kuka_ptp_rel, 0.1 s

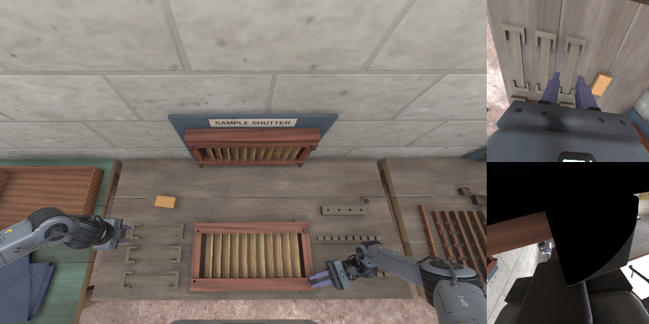R joints 17 45 -98 52 -52 77 140, 64 -268 73, -26 96 -9, -96 -26 0, 16. L joints 35 87 -83 119 -48 -24 22, 232 434 171, 0 2 -100, 100 -1 0, 32. Torso joints 636. Base. Head 0 69. Camera 216 0 944, 36 0 -93, 0 -100 0

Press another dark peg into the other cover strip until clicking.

R: PTP_REL {A1 -0.22, A2 0.43, A3 0.46, A4 0.65, A5 -0.20, A6 -0.42, A7 -0.08}
R: GRIP(0.1)
